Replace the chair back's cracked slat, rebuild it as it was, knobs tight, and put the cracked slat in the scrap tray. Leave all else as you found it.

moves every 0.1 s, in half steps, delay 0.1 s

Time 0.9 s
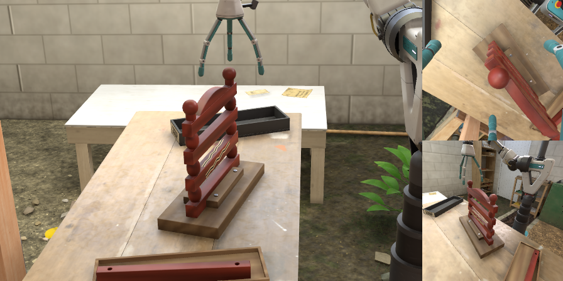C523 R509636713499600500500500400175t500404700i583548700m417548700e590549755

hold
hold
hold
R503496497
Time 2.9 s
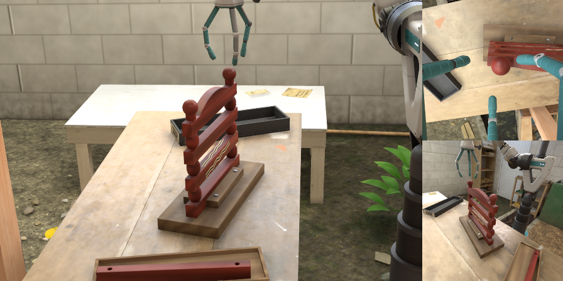C523 R509628713500600500424500436082t500454700i542524700m459524700e592538749

R503490500500546500500t500505500i490494500m510494500
R504488498500546500500t500505500i495497500m505497500e504500501
R506488500500546500500t500501500i499500500m501500500e502512510
R504490501500546500500t500511498i489494497m511494497e502510510
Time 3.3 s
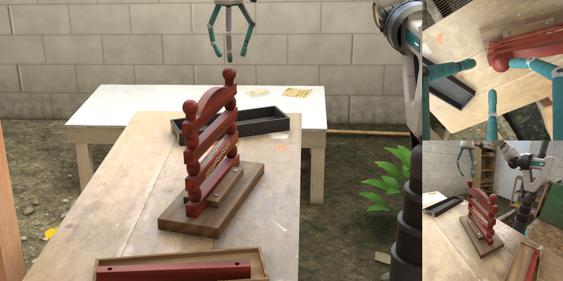C523 R510627713500600500408500460060t500463700i532518700m468518700e593537749

R505490504500546500500t500502499i498499499m502499499e503500503
R506490502500546500500t500509498i489493498m511493498e505492494
R506490502500546500500t500496501i504502501m496503501e505496497
R504492501500544500500i504502501e502510510
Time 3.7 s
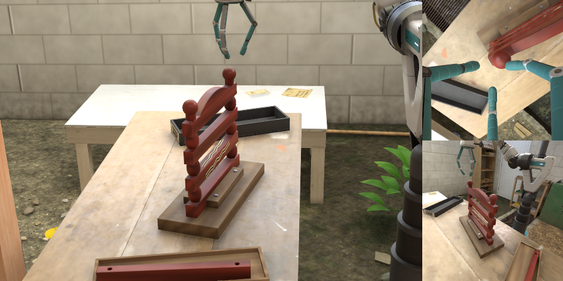C523 R510626714500600499401500484047t500469698i526515698m474515698e594537749

R506492502500546500500e502512513
R506492502500546500500e505504507
R506492502502546501500e507494498
R506492502502546501500e507492495
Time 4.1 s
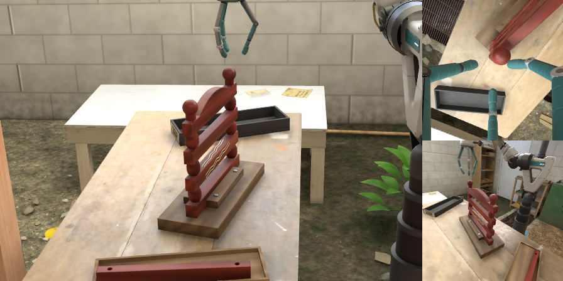C523 R511625715500600499401500516055t500466699i530517699m471517699e595537750

R507494504501546498500e503508508
R506494505500546500500e503516515
R506494505500546500500
R508494506500546500500
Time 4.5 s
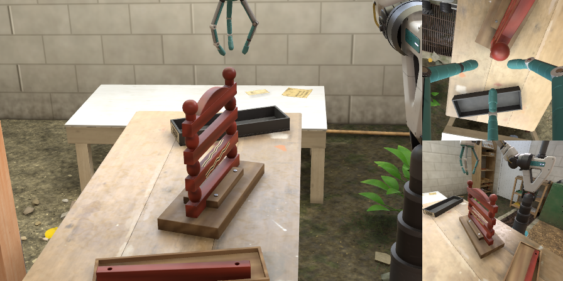C523 R511624716500600500408500540055t500466699i530517699m471517699e595537750

R509494505500544500500
R507496504500544500500e506502505
R509496505500546500500e505514515
R508496506500546500500e505514515
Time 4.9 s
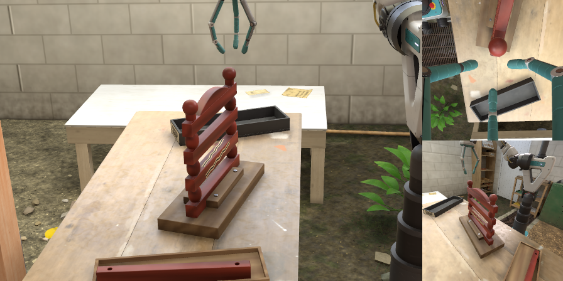C523 R512624717500600499423500564055t500466699i530517699m471517699e597536749

R509496508500546500500
R508496506502546501500
R509496505502546501500
R509498505500546500500e507502504
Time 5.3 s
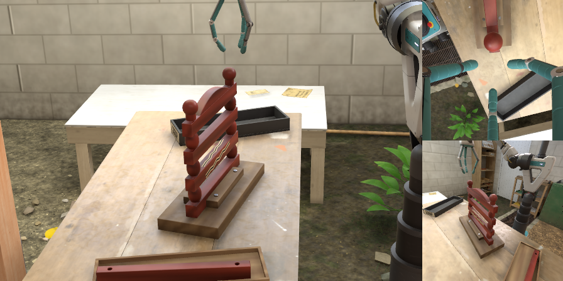C523 R513624719500600500447500585055t500466699i530517699m471517699e599536750

R509498508500546500500e504516517
R509498508500546500500e505516515
R509498508500546500500
R509496505500546500500
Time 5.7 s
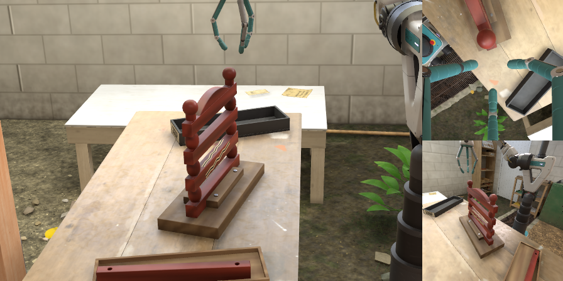C523 R515624721500600499473500596055t500466699i530517699m471517699e600537751

R509496505501546498500
R509496505501546498500e506500502
R508496506500546500500e505514515
R509498508500544500500e507514516
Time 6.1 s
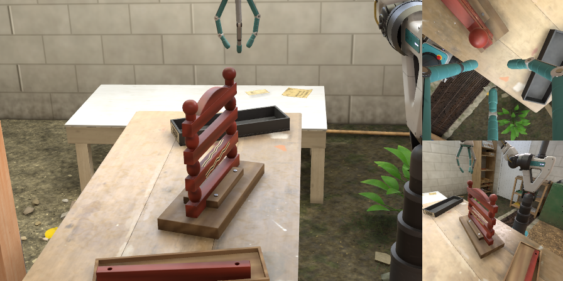C523 R516623722500600500502500600055t500466699i530517699m471517699e602535750

R509498508500542500500e508504506
R507496504500530500500e506498500
R503496500502518501500e503500500
R501496498502506501500
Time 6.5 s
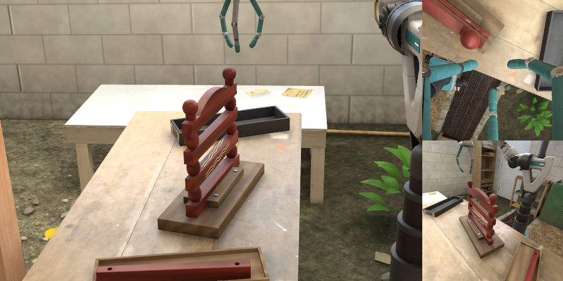C523 R517623723500600499525501597055t500466699i530517699m471517699e603535751

hold
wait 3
R504496495
R505494494
hold
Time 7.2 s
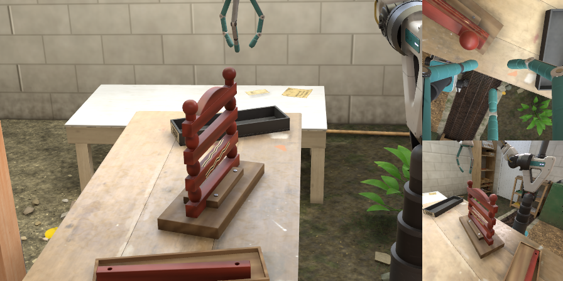C523 R517623723500600500526500597055t500466699i530517699m471517699e603535751

hold
hold
hold
B504508500
B510521500
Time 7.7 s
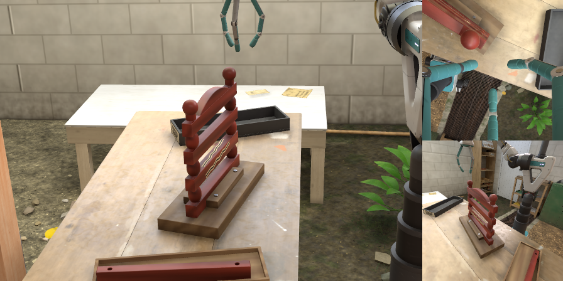C523 R517623723500600500526500597055t500466699i530517699m471517699e604535751

B516533500
B517536500
B514529500
B507514500
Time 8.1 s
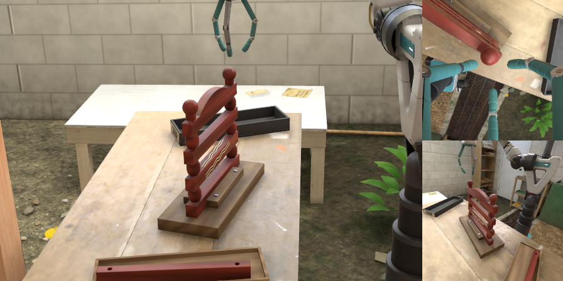C523 R510623709500600500526500597055t500466699i530517699m471517699e597534738

hold
hold
hold
hold
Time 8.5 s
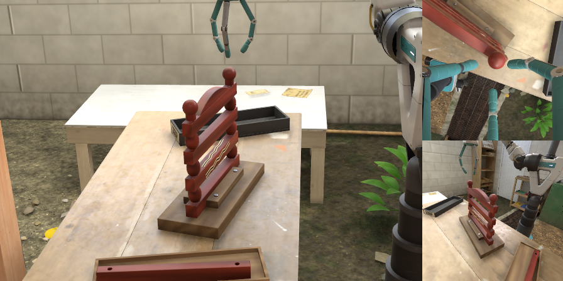C523 R510623708500600500526500597055t500466699i530517699m471517699e597536736

hold
hold
hold
hold
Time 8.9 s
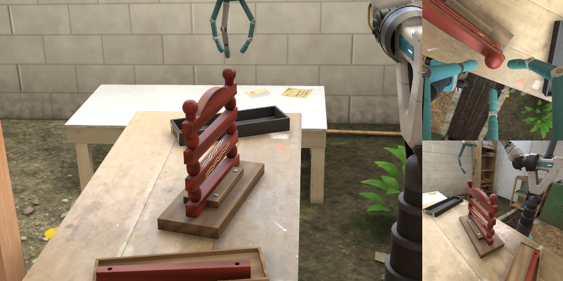C523 R510623708500600500526500597055t500466699i530517699m471517699e596535736

hold
hold
R497508503500514500500 B500500500
R493520505500528500500
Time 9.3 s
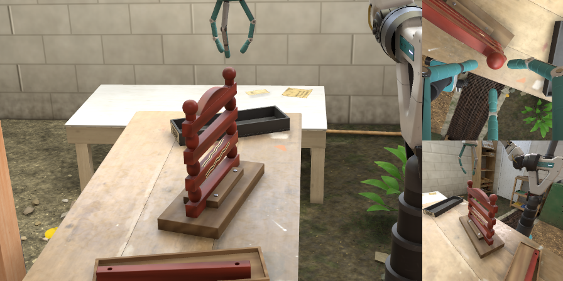C523 R510623708500600500526500597055t500466699i530517699m471517699e596535735

R493534505500536500500
R493542505500534500500
R497550503500524500500
R499556502
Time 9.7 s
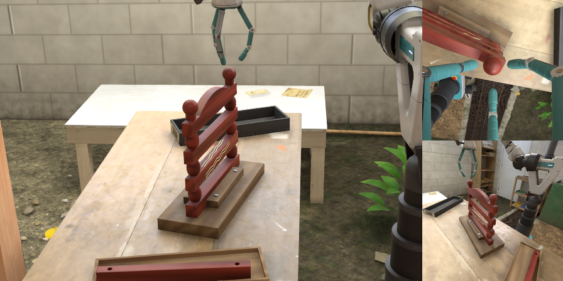C523 R508629709500600500545500589055t500466699i530517699m471517699e594534734

R501554498
R503544497
R503528497
hold
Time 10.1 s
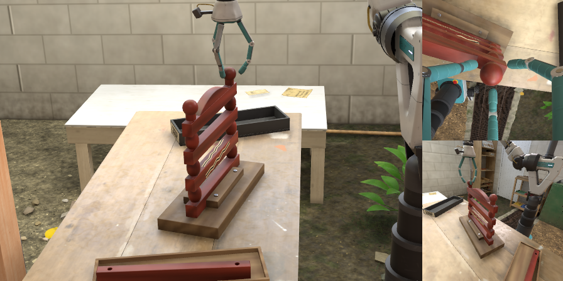C523 R508639709500600500548500588055t500466699i530517699m471517699e591536735

hold
Rt500503500i498499500m501499500
Rt500508500i493496500m506496500
Rt500512500i490494500m509494500
Rt500512500i490494500m509494500
